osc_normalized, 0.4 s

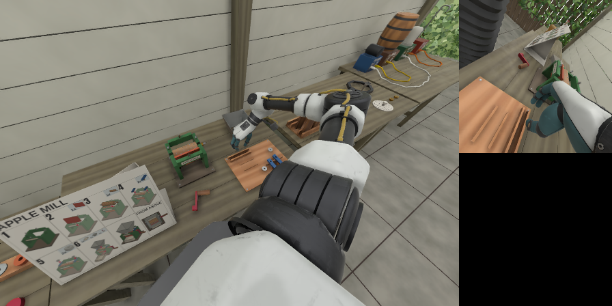R 323 -499 899, 4 2 -100, 37 93 3, 33, tips 15 23 124, 24 70 126, 6 70 125, -10 40 66, -21 39 59. Base. Head -50 51. Camera 44 -65 1495, 39 -48 -79, -77 -64 1

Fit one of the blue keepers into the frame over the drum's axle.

[-0.373, -0.272, -0.217, 0.019, 0.105, -0.007, 0.34, 0.000, 0.000, 0.000, 0.000, 0.000, 0.000, 0.000, 0.000, 0.000, -0.006, -0.001, 0.001, 0.000, 0.000, 0.000, 0.000, 0.000, 0.000, 0.000, 0.000]
